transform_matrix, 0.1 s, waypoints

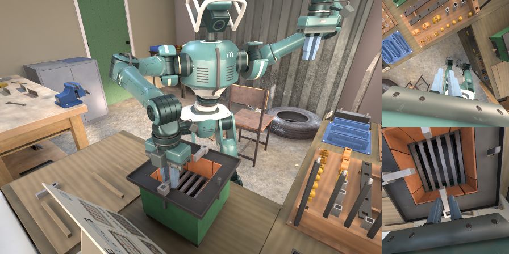R 599 -275 188, 0 0 -100, 70 71 0, 18. L 379 248 451, 0 1 -100, -1 -100 -1, 13. Base. Camera 1016 -297 574, -86 17 -48, 20 98 -2
right matrix: -0.713 0.701 0.001 0.599 0.701 0.713 -0.002 -0.275 -0.002 -0.001 -1.000 0.188; gripper: 0.018
left matrix: 1.000 -0.009 -0.005 0.379 -0.009 -1.000 0.011 0.248 -0.005 -0.011 -1.000 0.451; gripper: 0.013
base: 0.000 0.000 0.000

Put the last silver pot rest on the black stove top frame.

right matrix: -0.719 0.695 0.002 0.597 0.695 0.719 -0.003 -0.279 -0.003 -0.001 -1.000 0.208
left matrix: 1.000 -0.012 -0.005 0.379 -0.012 -1.000 0.010 0.248 -0.005 -0.010 -1.000 0.451
